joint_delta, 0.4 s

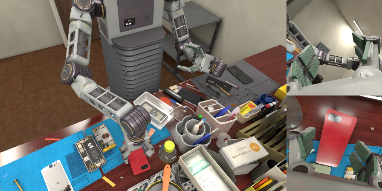R joints 56 28 -39 66 -131 103 26, 702 -296 799, 0 1 -100, -12 -99 -1, 88. L joints 14 14 -12 101 -46 75 -14, 498 50 1024, -15 -85 50, -42 51 75, 86. Torso joints 246. Camera 999 -431 1505, -59 32 -74, 46 89 1

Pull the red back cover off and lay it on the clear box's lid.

R511485486457495490481495
